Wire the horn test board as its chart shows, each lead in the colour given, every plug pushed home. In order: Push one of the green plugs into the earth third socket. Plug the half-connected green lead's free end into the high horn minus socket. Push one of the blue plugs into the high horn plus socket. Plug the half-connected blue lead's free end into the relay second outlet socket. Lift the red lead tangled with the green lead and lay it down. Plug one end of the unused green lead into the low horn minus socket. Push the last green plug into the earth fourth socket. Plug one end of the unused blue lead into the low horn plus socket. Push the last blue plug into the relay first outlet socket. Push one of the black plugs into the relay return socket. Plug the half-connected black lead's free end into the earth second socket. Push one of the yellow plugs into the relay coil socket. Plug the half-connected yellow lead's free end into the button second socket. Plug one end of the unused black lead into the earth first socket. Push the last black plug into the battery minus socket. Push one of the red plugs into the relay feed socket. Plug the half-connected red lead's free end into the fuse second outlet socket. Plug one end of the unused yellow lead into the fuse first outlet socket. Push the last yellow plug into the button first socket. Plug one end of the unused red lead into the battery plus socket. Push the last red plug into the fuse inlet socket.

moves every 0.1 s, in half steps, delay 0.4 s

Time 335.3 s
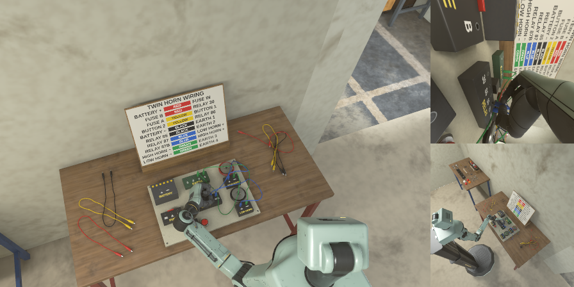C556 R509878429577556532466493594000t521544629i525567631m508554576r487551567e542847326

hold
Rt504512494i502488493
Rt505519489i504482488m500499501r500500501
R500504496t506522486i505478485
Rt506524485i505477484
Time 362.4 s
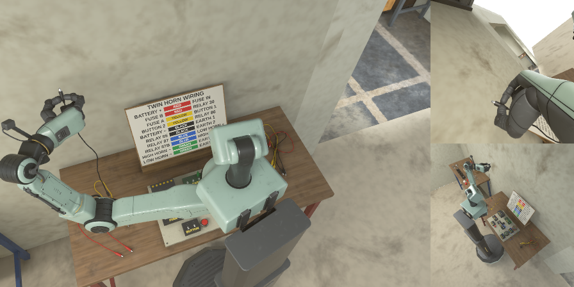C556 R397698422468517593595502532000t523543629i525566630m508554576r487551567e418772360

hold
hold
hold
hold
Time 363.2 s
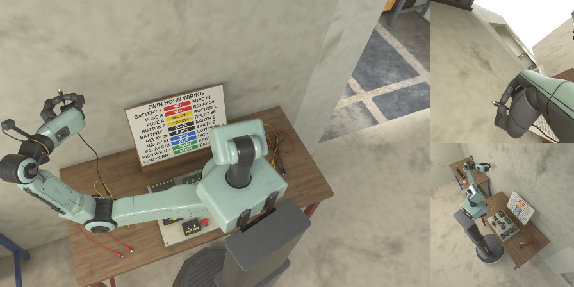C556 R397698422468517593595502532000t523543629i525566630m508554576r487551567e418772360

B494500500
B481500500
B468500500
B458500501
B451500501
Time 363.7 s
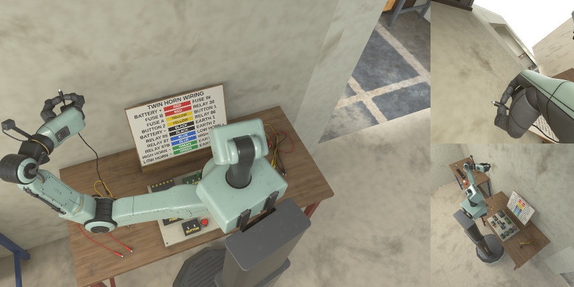C556 R397698422468518593595502532000t523543629i525566630m508554576r487551567e418772359

B449500501
B452500500
B460500500
B471500500
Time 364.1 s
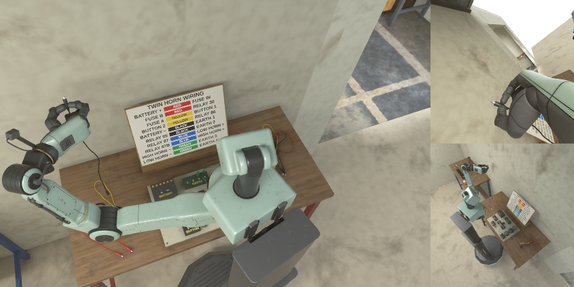C556 R406698409468517593595502532000t523543629i525566630m508554576r487551567e428772345

B484500500
hold
hold
hold
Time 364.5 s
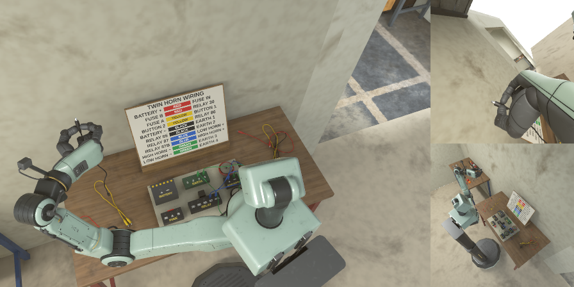C556 R417698392468517593595503532000t523543629i525566630m508554576r487551567e437772330

hold
hold
hold
hold
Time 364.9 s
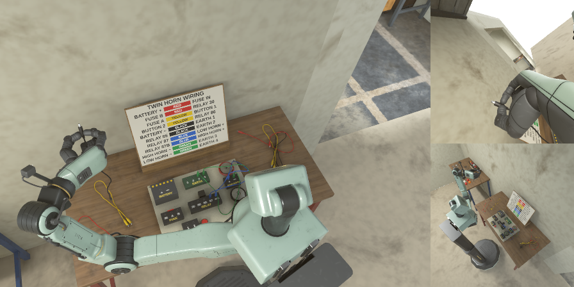C556 R417699391468518593595502532000t523543629i525566630m508554576r487551567e438772329

hold
R507500510503500501500
R520498517508498503500
R535498529513498504500
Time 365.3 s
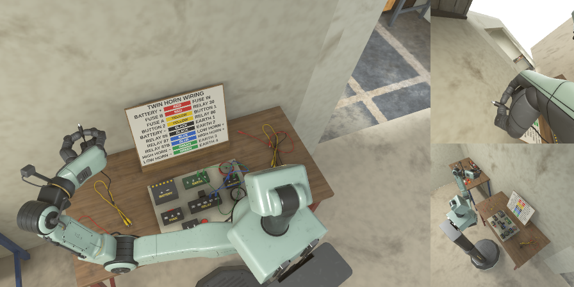C556 R418698390468517593595502532000t523543629i525566630m508554576r487551567e438772329

R547498543519498506500
R560498559524496508500
R572498569527494509500
R578498572530496509500t500505498i501494496
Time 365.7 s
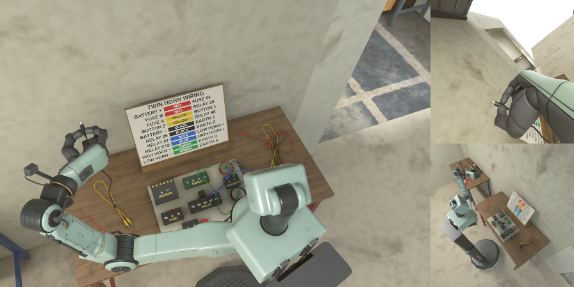C556 R420698393467513593594502533000t523543629i525566630m508554576r487551567e439776331

R581496573531496511500t500506498i501493496
R581496573531494513500t500507497i501492495
R581496573531494511500t501508497
R582498570526496511500t501509496i502491494
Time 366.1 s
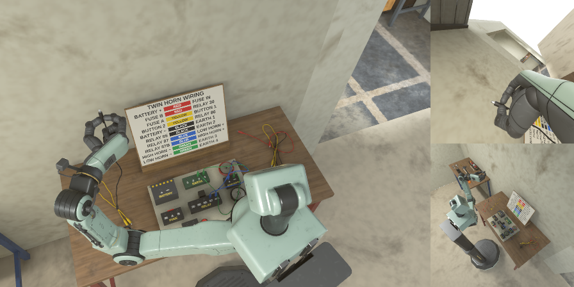C556 R434697406463494593593501538000t523543629i525566630m508554576r487551567e444790343

R583498569522496511500
R585498569517496507500
R588498565512496505500
R591500563506496503500
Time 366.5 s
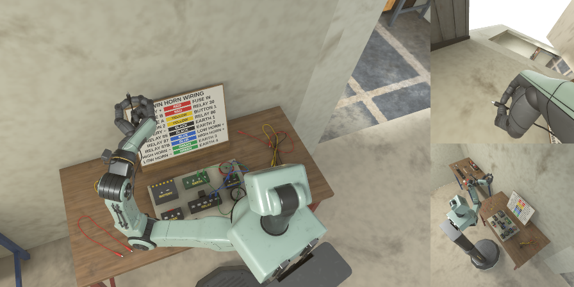C556 R451695422460470587591500542000t522543629i525566630m508554576r487551567e454803361

R593500562
R592500560500498500500t501508497i502491495
R589500558501496502500t501509496i502491494
R586500557501496502500
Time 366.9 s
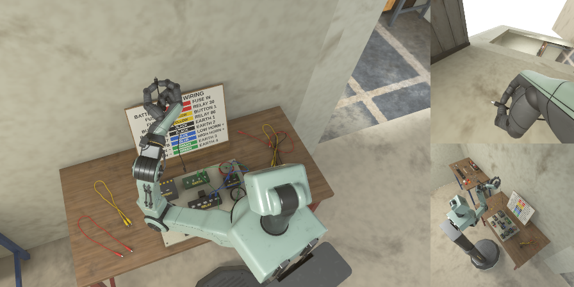C556 R470694437459458581589500546000t522543629i525566630m508554576r487551567e466808381

R585500555500496500500
R583500556500496500500t501507497i501491495
R583502556t501508496i501491494
R584504558500498500500
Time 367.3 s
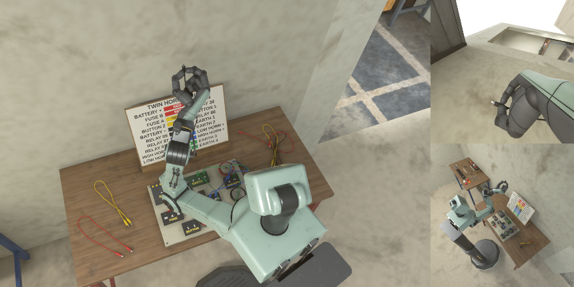C556 R489694450457457579588500548000t523543629i525566630m508554576r487551567e483808400

R585508560
R586510561500498500500
R585512564
R587514568500498500500
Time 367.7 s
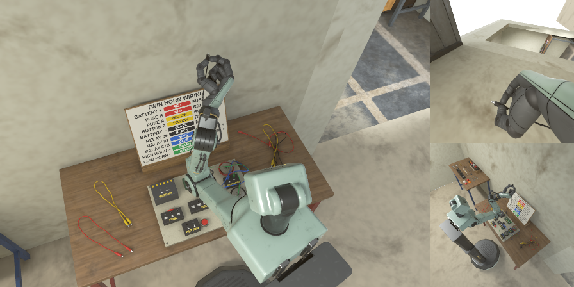C556 R508694463455456578586500550000t523543629i525566630m508554576r487551567e505809414

R587514568
R588514565500498500500
R586514566
R581518561500498500500
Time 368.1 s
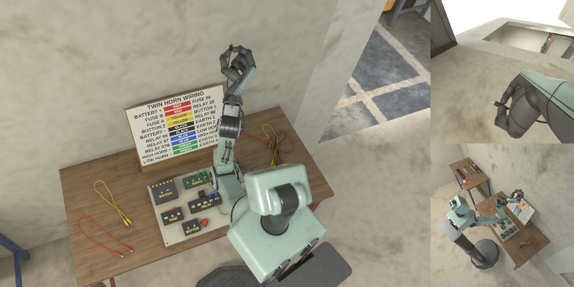C556 R526696477453456577586500552000t523543629i525566630m508554576r487551567e529811417

R571524555
R559534548
R543542539
R527550526
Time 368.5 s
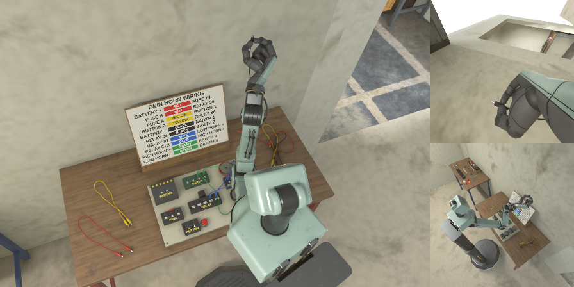C556 R545699492452456576584500553000t523543629i525566630m508554576r487551567e546813416

R516558519t501507497i502492495
R512564514t500504498i501494497
R509562513t500503498i501495497
R508558512
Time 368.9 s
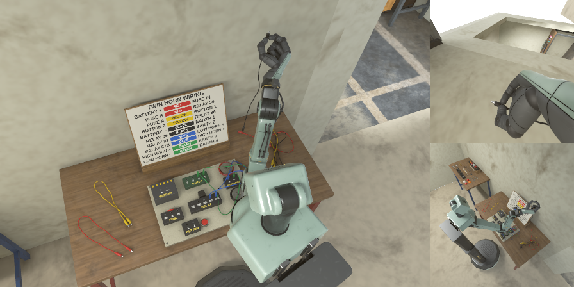C556 R557707502451456575584500554000t523543629i525566630m508554576r487551567e552817412

R507550510
R505538506
R505524504
R504514503
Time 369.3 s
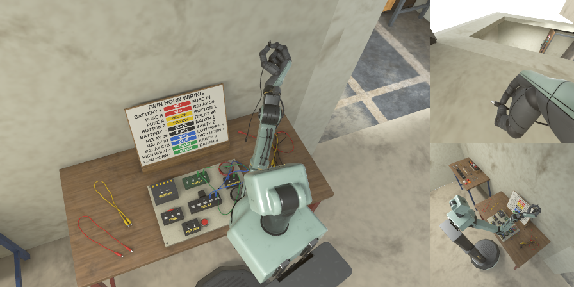C556 R560721505452456576584500554000t522543629i525566630m508554576r487551567e551825404

R501506502
hold
hold
hold
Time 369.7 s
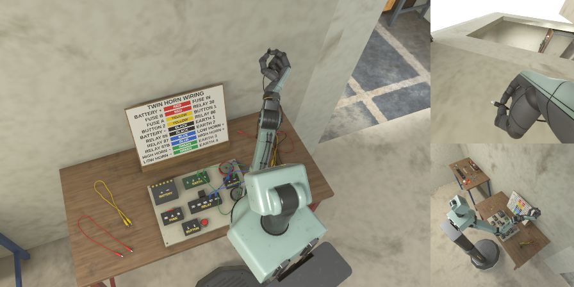C556 R561728507452456576584500554000t522542629i525566630m508554576r487551567e551828400

hold
hold
hold
hold
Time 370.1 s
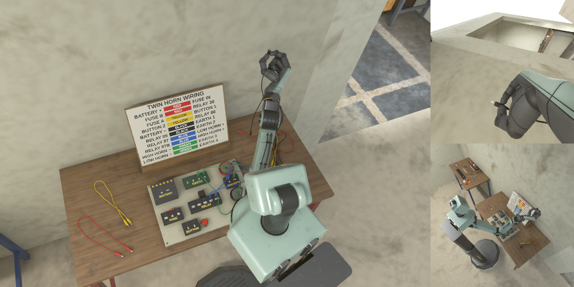C556 R561729507452456576584500554000t522542629i525566630m508554576r487551567e551828400

hold
hold
hold
hold
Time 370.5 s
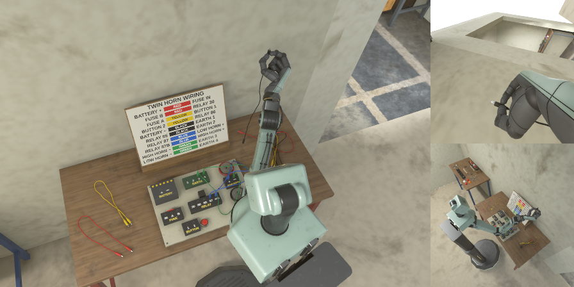C556 R561729507452456576584500554000t522542629i525566630m508554576r487551567e551828400

hold
hold
hold
hold
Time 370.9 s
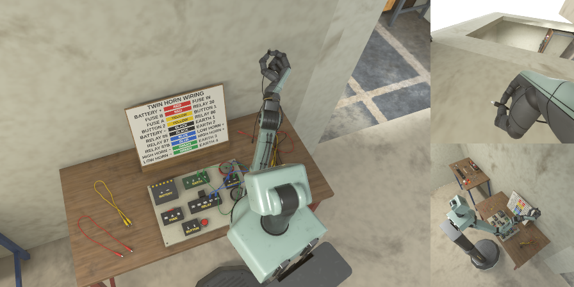C556 R561729507452456576584500554000t522542629i525566630m508554576r487551567e551828400

hold
hold
hold
hold
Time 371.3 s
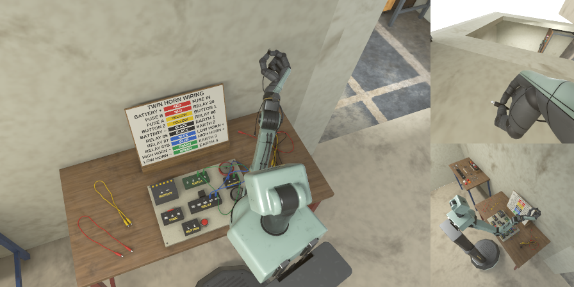C556 R561729507452456576584500554000t522542629i525566630m508554576r487551567e551828400

hold
hold
hold
hold
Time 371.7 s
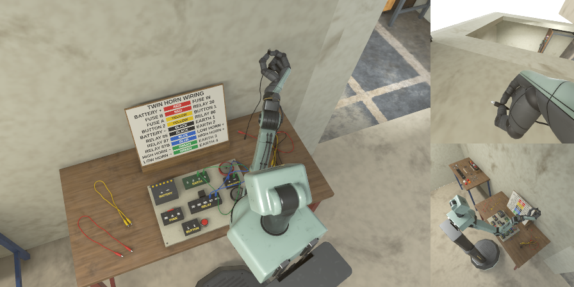C556 R561729507452456576584500554000t522542629i525566630m508554576r487551567e551828400

hold
hold
hold
hold
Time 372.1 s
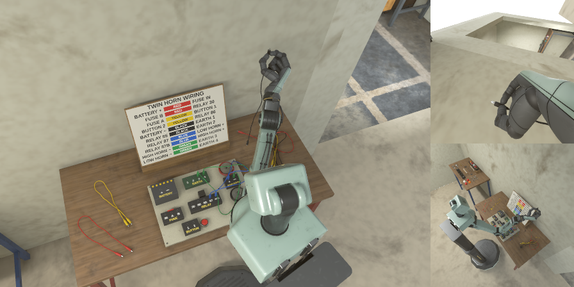C556 R561729507452456576584500554000t522542629i525566630m508554576r487551567e551828400

hold
hold
hold
hold
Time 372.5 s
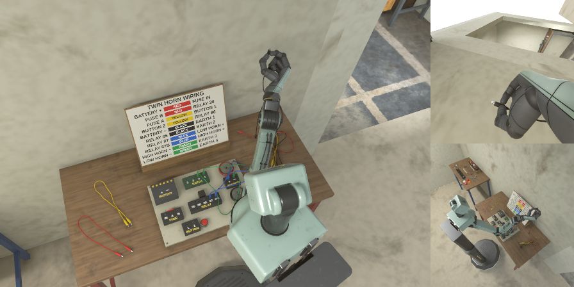C556 R561729507452456576584500554000t522542629i525566630m508554576r487551567e551828400

hold
hold
hold
hold
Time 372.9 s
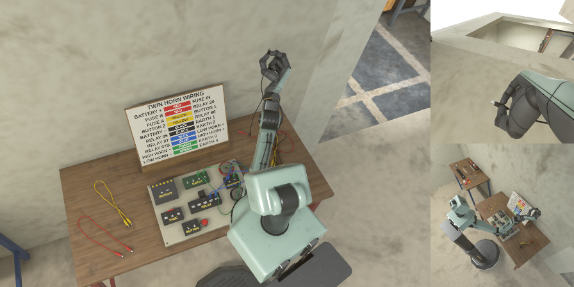C556 R561729507452456576584500554000t522542629i525566630m508554576r487551567e551828400

hold
hold
R500506500
R500516500500498500500
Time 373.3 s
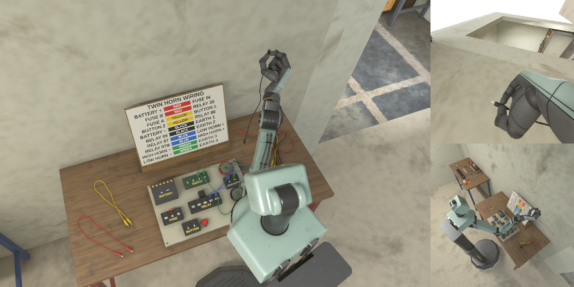C556 R561729507452456576584500554000t522542629i525566630m508554576r487551567e551828400

R502530499
R502542499501498502500
R503552501500496500500
R503556501500496500500
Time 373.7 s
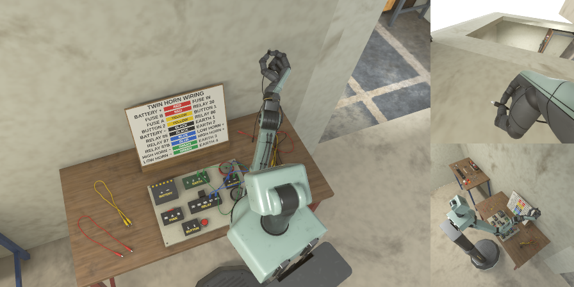C556 R561730507451456576584500554000t522542629i525566630m508554576r487551567e551829399

R502556499500496500500
R498550496
R497540495499496498500
R495534494496496497500
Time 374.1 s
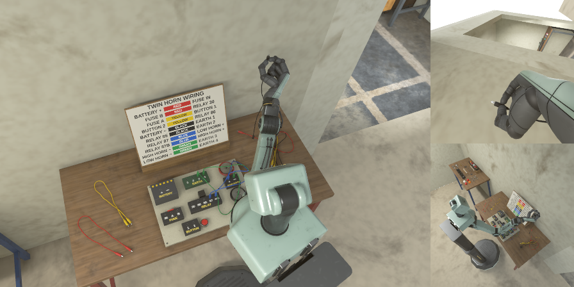C556 R562739507450456575583500556000t522542629i525566630m508554576r487551567e550833392

R495532491496496497500
R494532489496496497500
R493534483494494497500
R490534476492492493500
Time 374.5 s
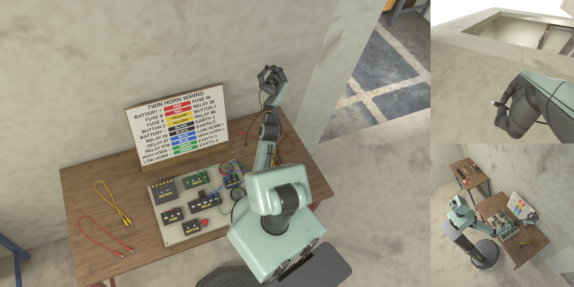C556 R561750506448457573581500558000t522542629i525566630m508554576r487551567e549837386

R483538468488492490500
R481542463486490489500t501504499
R480546456484486486500
R478550453482484482500t501505498
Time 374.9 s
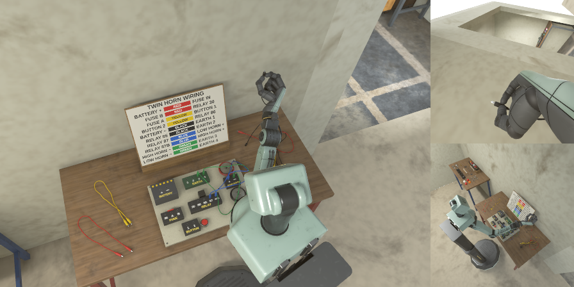C556 R560757503444461573579500561000t522542629i525566630m508554576r487551567e549840380

R473556449479482477500t501506498i501494496
R471562445475480474500t501507497i502493495
R471566443475478473500t501508497i502492495
R470568441475476470500t501509496i502491495
